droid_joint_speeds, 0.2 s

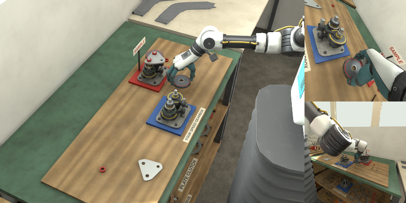R joints -7 45 94 63 -51 -31, 406 -424 79, 2 1 -100, 90 44 2, 70, tips 15 4 124, 24 90 125, 6 90 125, -10 41 58, -21 40 53. Torso joints 440. Camera 295 714 1074, 15 -70 -70, -98 -21 1

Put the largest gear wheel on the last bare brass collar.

[-0.17, 0.16, 0.94, -0.45, -0.29, 0.98, 0.42, 0.000, 0.000, 0.000, 0.000, 0.000, 0.000, 0.000, 0.000, 0.000, 0.000, 0.000, 0.000, 0.000, 0.000, 0.000, 0.000]
